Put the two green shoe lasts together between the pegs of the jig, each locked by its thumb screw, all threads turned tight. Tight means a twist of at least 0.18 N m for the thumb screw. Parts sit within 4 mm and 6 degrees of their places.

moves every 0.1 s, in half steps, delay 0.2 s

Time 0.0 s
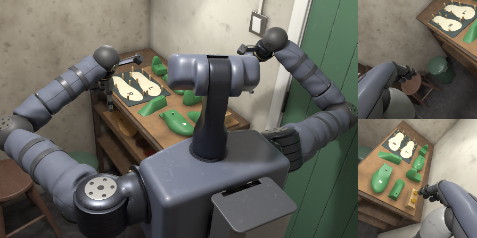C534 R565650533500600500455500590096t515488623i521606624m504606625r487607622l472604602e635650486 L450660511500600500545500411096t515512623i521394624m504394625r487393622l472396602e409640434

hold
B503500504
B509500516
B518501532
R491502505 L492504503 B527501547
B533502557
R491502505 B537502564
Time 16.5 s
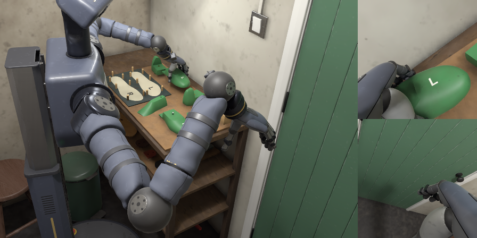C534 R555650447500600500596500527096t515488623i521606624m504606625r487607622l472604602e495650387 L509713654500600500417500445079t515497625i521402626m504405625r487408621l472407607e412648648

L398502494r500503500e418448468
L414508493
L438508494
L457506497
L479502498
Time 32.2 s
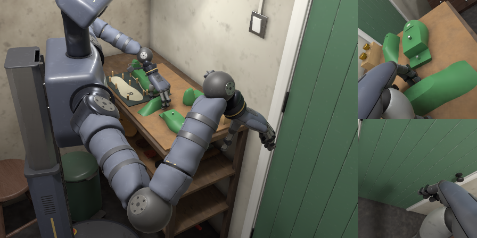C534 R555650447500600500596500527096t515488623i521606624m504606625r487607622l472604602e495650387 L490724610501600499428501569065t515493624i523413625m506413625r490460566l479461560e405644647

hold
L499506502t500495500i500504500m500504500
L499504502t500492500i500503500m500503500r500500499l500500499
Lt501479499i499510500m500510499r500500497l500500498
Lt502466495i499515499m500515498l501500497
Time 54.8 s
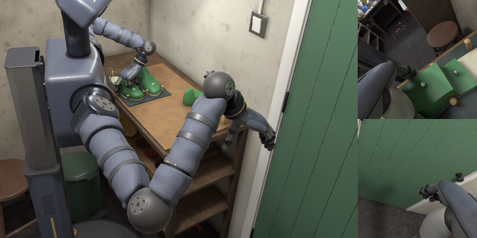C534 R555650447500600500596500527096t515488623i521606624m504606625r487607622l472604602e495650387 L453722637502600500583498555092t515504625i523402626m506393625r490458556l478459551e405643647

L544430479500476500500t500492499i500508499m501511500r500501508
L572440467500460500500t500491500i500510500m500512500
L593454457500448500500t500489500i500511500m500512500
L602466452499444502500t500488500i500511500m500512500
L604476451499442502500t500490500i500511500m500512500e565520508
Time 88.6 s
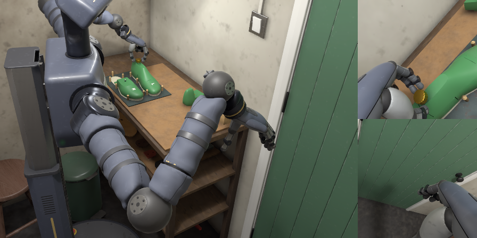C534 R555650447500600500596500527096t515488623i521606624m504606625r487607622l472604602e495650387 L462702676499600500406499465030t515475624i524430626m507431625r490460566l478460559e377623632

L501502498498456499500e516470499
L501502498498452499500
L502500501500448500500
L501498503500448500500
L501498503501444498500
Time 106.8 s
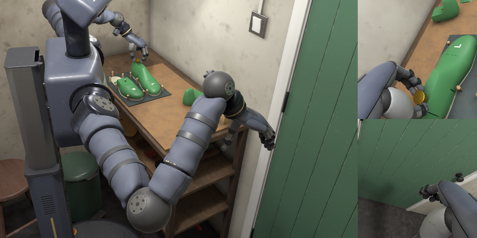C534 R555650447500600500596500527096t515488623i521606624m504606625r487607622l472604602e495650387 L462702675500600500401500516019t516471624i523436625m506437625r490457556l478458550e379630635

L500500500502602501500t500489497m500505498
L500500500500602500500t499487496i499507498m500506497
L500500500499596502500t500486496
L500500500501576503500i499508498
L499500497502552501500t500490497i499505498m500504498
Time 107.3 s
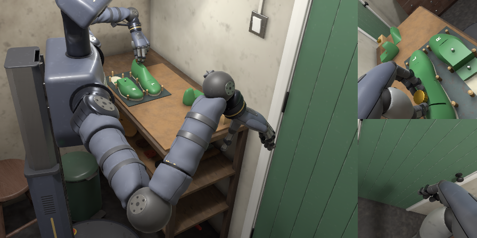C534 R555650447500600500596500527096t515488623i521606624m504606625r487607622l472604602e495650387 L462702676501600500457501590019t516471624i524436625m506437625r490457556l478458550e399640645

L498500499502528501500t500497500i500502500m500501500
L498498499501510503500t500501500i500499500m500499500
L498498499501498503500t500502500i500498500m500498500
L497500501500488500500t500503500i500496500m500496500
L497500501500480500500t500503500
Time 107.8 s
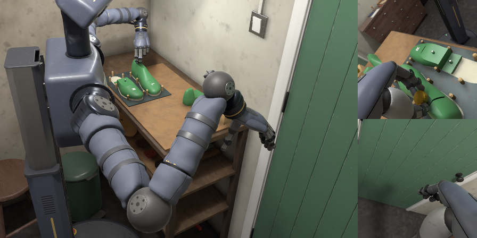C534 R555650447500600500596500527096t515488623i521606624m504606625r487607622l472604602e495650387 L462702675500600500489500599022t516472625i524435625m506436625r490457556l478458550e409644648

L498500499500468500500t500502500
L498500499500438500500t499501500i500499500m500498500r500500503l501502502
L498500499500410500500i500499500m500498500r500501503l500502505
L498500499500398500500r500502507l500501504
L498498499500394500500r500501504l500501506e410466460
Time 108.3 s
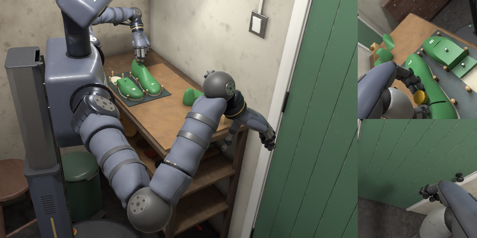C534 R555650447500600500596500527096t515488623i521606624m504606625r487607622l472604602e495650387 L462702676500600500452500588028t516475624i524432625m507432625r490458557l478460551e402641646

L498498499500394500500r500500504
L500498500501398498500r500500503l501501504
L500500500501408498500r500500502
L500500500501414498500r500500502
L501500498501430498500r500500502
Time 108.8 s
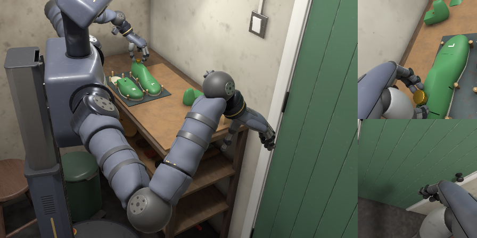C534 R555650447500600500596500527096t515488623i521606624m504606625r487607622l472604602e495650387 L462702676499600500400499509030t515475624i524431626m507431625r490459564l479461559e381631636

L502498496501456498500
L503498499500470500500r500501501
L499500502500474500500
L499500502500474500500
L500500500500474500500
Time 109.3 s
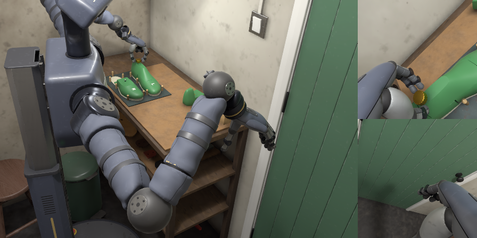C534 R555650447500600500596500527096t515488623i521606624m504606625r487607622l472604602e495650387 L462702675500600500408500460030t515475624i524431626m507431625r490460566l479461559e380617631

L501500498500474500500
L501500498500474500500e548448497
L501502498498470499500
L500500500498464499500
L499500502500460500500
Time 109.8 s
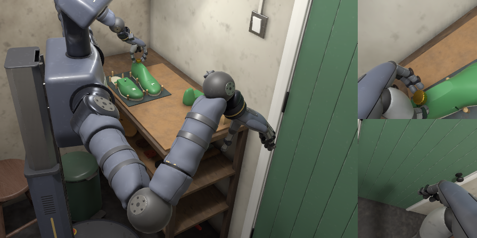C534 R555650447500600500596500527096t515488623i521606624m504606625r487607622l472604602e495650387 L462702675500600500421500439030t515475624i524431626m507431625r490460566l479461559e390602631

L499498502503458499500
L500500500500456500500
L503500499500442500500
L503500499500418500500
L502500501500402500500
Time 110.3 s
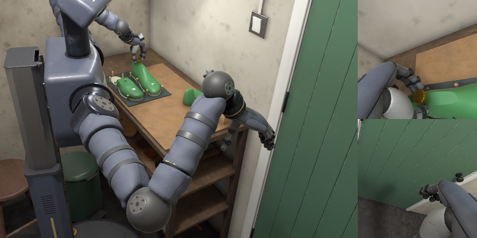C534 R555650447500600500596500527096t515488623i521606624m504606625r487607622l472604602e495650387 L462702675500600499452500412030t515475624i524431626m507431625r490460566l479461559e385609632

L500500500500398500500
L500502500499396502500
L500502500497394501500
L499504497497408501500
L499504497499430502500
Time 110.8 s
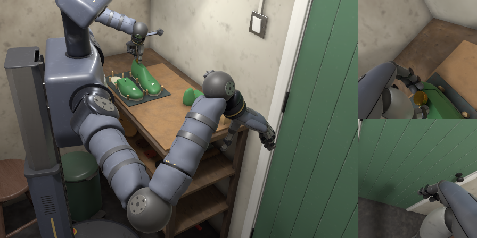C534 R555650447500600500596500527096t515488623i521606624m504606625r487607622l472604602e495650387 L462702675501600501542500409030t515475624i524431626m507431625r490460566l479461559e395626642

L499502497499454502500
hold
L500500500
hold
hold
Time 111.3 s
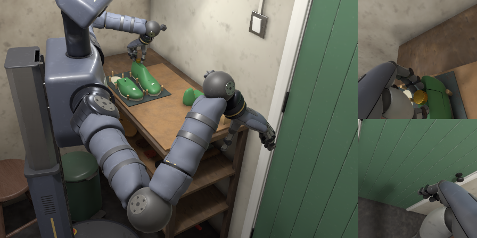C534 R555650447500600500596500527096t515488623i521606624m504606625r487607622l472604602e495650387 L462702675500600500578500438030t515475624i524431626m507431625r490460566l479461559e404641647

L501500503500502500500t500495500i500506500m500505500
L501498503500504500500
L499498502500504500500t500495500i500506500m500505500
Lt499500500i500506500m500502500
L500500500i500506500m500499500
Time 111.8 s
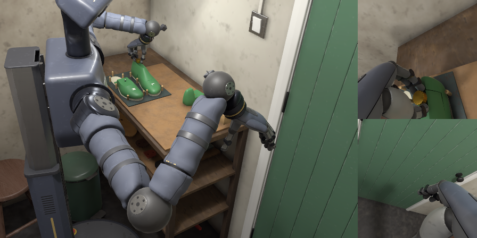C534 R555650447500600500596500527096t515488623i521606624m504606625r487607622l472604602e495650387 L463702676500600500577500436022t515472625i524436626m507434625r490460566l479461559e404641647

Lt500491497i499504498m500504498r500500499
Lt502482495i498506497m499508497r500500497l500500498
L500500500500504500500t501487497i498504498m499505498l501500497
L500500500500518500500t501486496i499506498m500506498r500500497
L500500500500538500500t501485496i499508498m500507498r500500497l501499497
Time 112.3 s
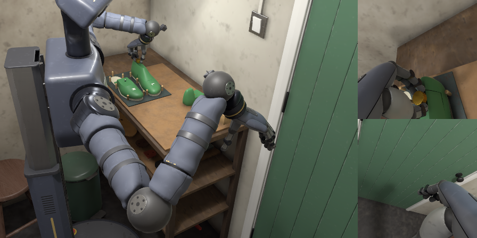C534 R555650447500600500596500527096t515488623i521606624m504606625r487607622l472604602e495650387 L463702676500600500577500436019t515471624i524438625m506436625r490460564l479461558e404640647

L500500500500564500500t502483495i499509497r500500497
L500500500500584500500r500500497l500500498
L500500500500592500500t502482494m500508497r500500497l500500498
L500500500500594500500t502480493i498509497l500500498
L500500500500596500500t502477492i498510496m500510496r500499497l500499498
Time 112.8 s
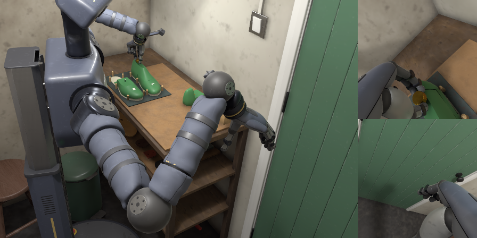C534 R555650447500600500596500527096t515488623i521606624m504606625r487607622l472604602e495650387 L463702676500600500531500405018t516471624i524438625m506436625r490460560l479461554e397628643

L500500500499592497500t501476492i498511496
L500500500499572497500t501477492l500499499
L500500500501550498500r499499499l500499499
L500500500501526498500t501480493i499510497m499509496
Lt500484495i499508498m500507497r499499499l500499499
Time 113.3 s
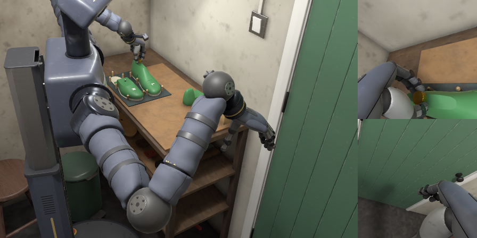C534 R555650447500600500596500527096t515488623i521606624m504606625r487607622l472604602e495650387 L462702675500600500458500409018t516470624i524438625m506436625r491459557l479460552e387611633

Lr500498499
hold
L502500501500502500500
L502500501500512500500
L500500500500524500500
L500500500500530500500e505486494
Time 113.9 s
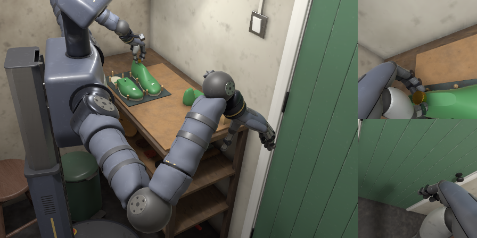C534 R555650447500600500596500527096t515488623i521606624m504606625r487607622l472604602e495650387 L462702675500600500446500416018t516470624i524438625m507436625r490457556l478458551e386609632

L500500500500528500500
L500500500500516500500t499484495
hold
Lt499483495i498509497
Lt500480494i498510497m499509497
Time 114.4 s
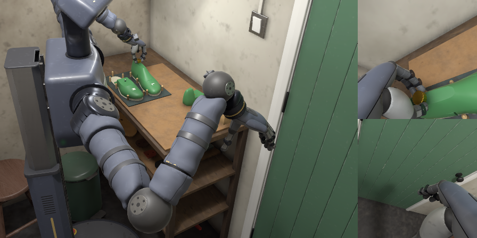C534 R555650447500600500596500527096t515488623i521606624m504606625r487607622l472604602e496650387 L462702675500600500430500428018t516470624i524438625m507436625r490457556l478458551e388605631

L502500501500502500500t500477492i498512496m499510496
L500500500500512500500
L500500500499520502500i498511496m500510496
L500500500500524500500e530474499
L502500501500524500500e504496500
L500500500500514500500
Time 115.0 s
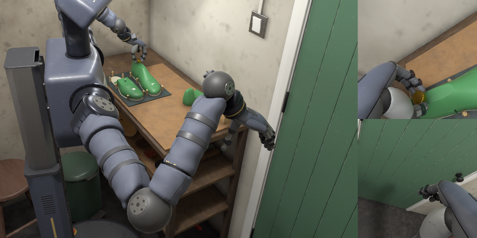C534 R555650447500600500596500527096t515488623i521606624m504606625r487607622l472604602e496650387 L462702675499600500423499436017t516470624i524439625m506437625r490457556l478458551e391602630

L500500500500506500500
hold
hold
L499500502500506500500
L500500500500514500500
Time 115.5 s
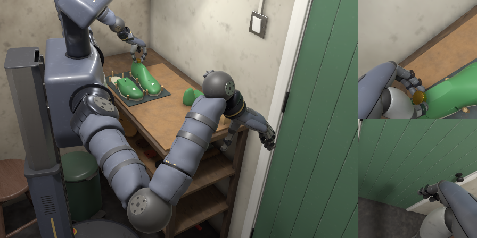C534 R555650447500600500596500527096t515488623i521606624m504606625r487607622l472604602e496650387 L462702675500600500418500443017t516470624i524439625m506437625r490457556l478458551e391602631

L500500500500518500500
L500500500500518500500t498478492
hold
L501500498500504500500
hold
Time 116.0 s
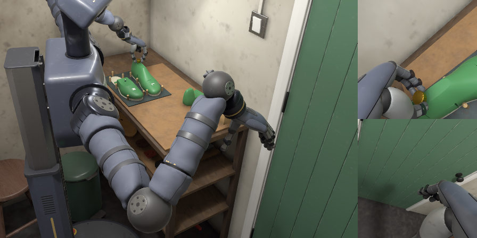C534 R555650447500600500596500527096t515488623i521606624m504606625r487607622l472604602e496650387 L462702675500600500411500454017t517470624i524438625m506437625r490457556l478458551e383611631

hold
L500500500500506500500
L500500500500514500500
L499500502500518500500
L502500501500516500500
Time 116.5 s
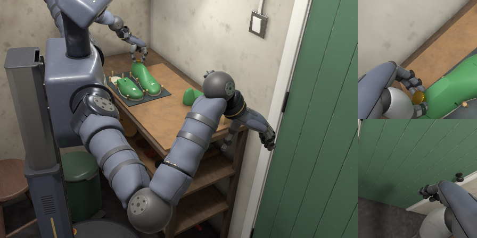C534 R555650447500600500596500527096t515488623i521606624m504606625r487607622l472604602e496650387 L462702675500600500410500457017t516470624i524439625m506437625r490457556l478458551e382612631

L502500501500510500500
Lt497478492
L500500500
hold
L500500500500502500500
L500500500500508500500
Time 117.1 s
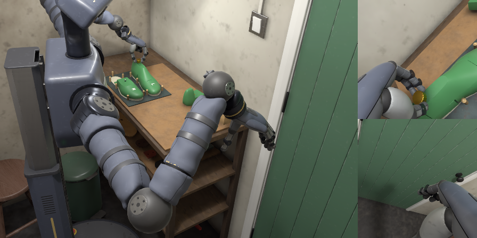C534 R555650447500600500596500527096t515488623i521606624m504606625r487607622l472604602e496650387 L462702675500600500406500466017t516470624i524438625m506437625r490457556l478458551e379618632

L500500500500514500500
L499500502500518500500t496478492
L499500502500518500500
hold
hold
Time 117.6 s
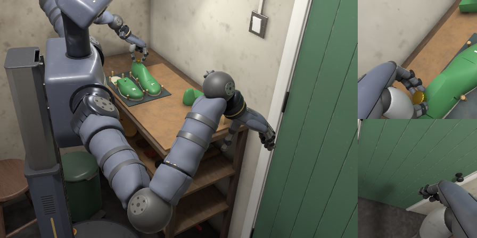C534 R555650447500600500596500527096t515488623i521606624m504606625r487607622l472604602e496650387 L462702675500600500403500476017t516470624i524438625m506437625r490457556l478458551e378621632

hold
L500500500500508500500
L500500500500516500500
L502500501500518500500t495478492
L502500501500518500500
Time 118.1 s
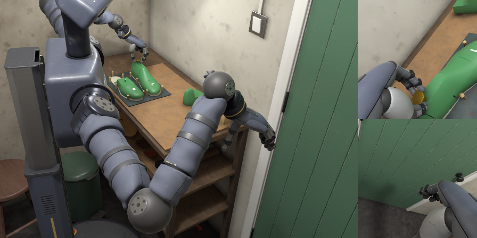C534 R555650447500600500596500527096t515488623i521606624m504606625r487607622l472604602e496650387 L462702675500600500402500482017t516470624i524438625m506437625r490457556l478458551e378623632

hold
L500500500
hold
hold
L500500500500508500500t494478492
L500500500500516500500
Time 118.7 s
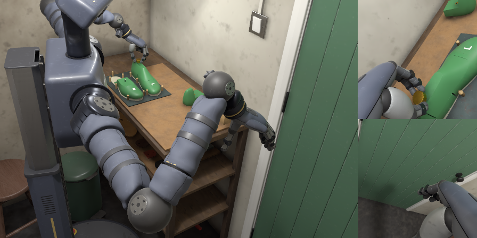C534 R555650447500600500596500527096t515488623i521606624m504606625r487607622l472604602e496650387 L462702675500600500400500491017t516470624i524438625m506437625r490457556l478458551e378626633

L499500502500518500500
L502498501500518500500
L502498501500512500500
hold
Lt493479492m501510496
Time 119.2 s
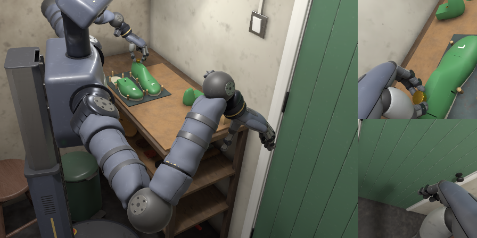C534 R555650447500600500596500527096t515488623i521606624m504606625r487607622l472604602e496650387 L462702675500600500400500501017t516469624i524438625m505437625r490457556l478458551e378629634

hold
L500500500
L500500500500508500500
L500500500500516500500
L500500500500518500500
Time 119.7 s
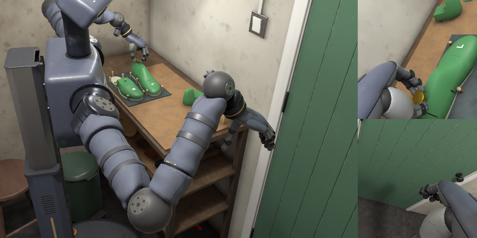C534 R555650447500600500596500527096t515488623i521606624m504606625r487607622l472604602e496650387 L462702675500600500400500504017t516470624i524438625m506437625r490457556l478458551e379629634

L500500500500518500500t492478492
hold
hold
hold
Lt495489496i499506498m500505498
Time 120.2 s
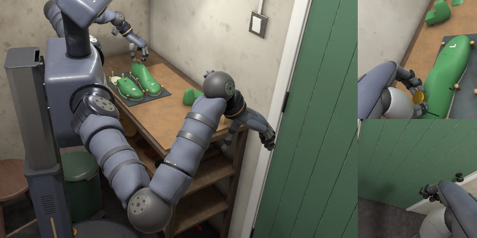C534 R555650447500600500596500527096t515488623i521606624m504606625r487607622l472604602e496650387 L462702675500600500401500516017t516470624i524438625m506437625r490457556l478458551e380631636

Lt501500500i500501500m500501500
Lt500501500i500498500m500498500
Lt500502500i500497500m500497500
L500498500500502500500t499503500i500496500m500496500
Lt498507500i500491500m500492500r500501502l500501501
L500500500t498508500r500503503l501503503
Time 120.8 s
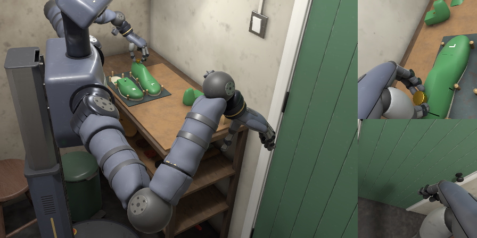C534 R555650447500600500596500527096t515488623i521606624m504606625r487607622l472604602e496650387 L462702675500600500401500517023t517473624i524436625m506434625r490457556l478458551e380631636

Lt499505500r500501505l501502505
Lt499502500i499497500r500501503
Lr500499505l500500503
L500490500r500501505l500499503
L504474497r500501505l500500503
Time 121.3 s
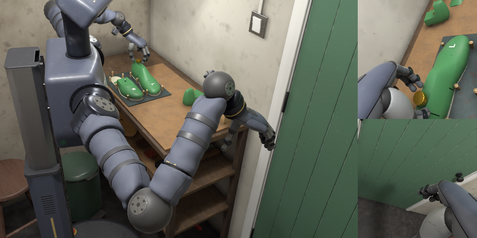C534 R555650447500600500596500527096t515488623i521606624m504606625r487607622l472604602e496650387 L462702675500600500402500518038t515480624i524427625m506427625r490459561l479461555e380631636

L518464486500506500500t500508500i500492500m500492500
L541462467500512500500t500516500i500484500m500483500
L564468451500518500500t500519500i500481500m500481500l500500501
L581480440500522500500i500487500
L592492432500526500500
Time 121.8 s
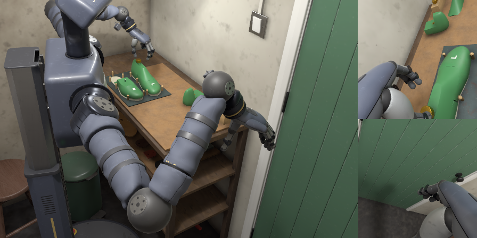C534 R555650447500600500596500527096t515488623i521606624m504606625r487607622l472604602e496650387 L469694670500600500403500524059t515490625i523416626m506416625r490460566l478461559e381631636

L593500430498526499500
L590506431498526499500
L590510431500526500500
L591512429500526500500
L593512430500524500500
